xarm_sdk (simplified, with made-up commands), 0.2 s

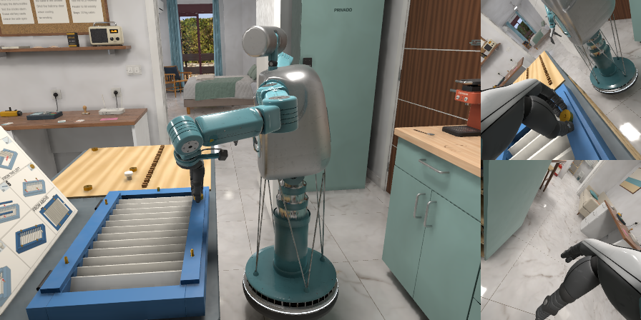R 262 -395 795, -8 0 -100, 100 0 -8, 96, tips 15 -12 123, 21 106 124, 4 106 125. L 263 623 949, 0 -1 -100, -24 97 -1, 23, tips 15 -27 125, 21 -67 125, 4 -63 126. Base. Camera 20 1445 1340, 14 -93 -33, -99 -14 -2
right.set_servo_cartesian([261.6, -394.5, 795.3, -175.5, 0.0, 90.1])
right.set_gripper_position(850)
right.move_thumb(15.0, -12.0, 123.1)
right.move_index(21.2, 105.6, 124.3)
right.move_middle(4.0, 106.3, 125.3)
left.set_servo_cartesian([262.9, 622.9, 948.5, -179.6, 0.1, -166.2])
left.set_gripper_position(202)
left.move_thumb(15.3, -27.3, 124.9)
left.move_index(21.3, -67.1, 125.1)
left.move_middle(3.5, -63.1, 125.6)
base.move(0.0, 0.0, 0.0)

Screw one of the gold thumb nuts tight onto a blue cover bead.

right.set_servo_cartesian([261.4, -394.5, 795.3, -175.5, 0.0, 90.1])
left.set_servo_cartesian([263.4, 623.2, 948.7, -180.1, 0.1, -156.0])
left.set_gripper_position(241)
left.move_thumb(14.8, -24.8, 123.9)
left.move_index(21.3, -71.2, 125.2)
left.move_middle(3.6, -68.6, 125.6)
